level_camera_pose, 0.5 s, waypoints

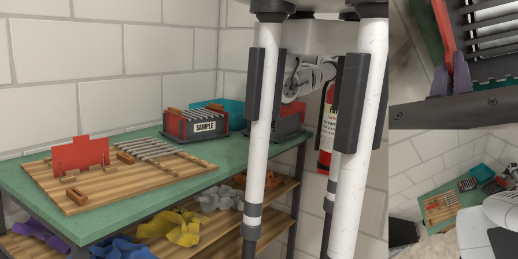R 447 281 1568, 0 100 0, -66 0 -75, 4. Base. Camera 413, 1 26 97, 100 -2 0
R612570642500600500434500425004 B500500500

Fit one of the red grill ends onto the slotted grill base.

R612578642500600501434501425000
